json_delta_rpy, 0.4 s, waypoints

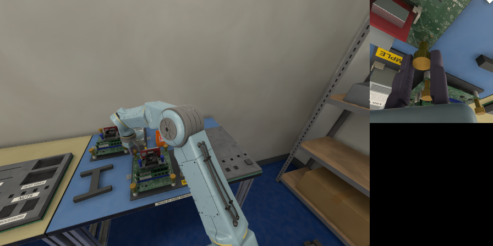R 567 275 47, 0 1 -100, -73 68 0, 22. Camera 26 160 526, 82 -23 -53, -28 -96 0

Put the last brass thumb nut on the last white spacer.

{"arm": {"position": {"x": 8.8, "y": 3.1, "z": 1.0}, "rotation": {"roll": 0.0, "pitch": 0.0, "yaw": -50.8}, "grip": 0.24}}
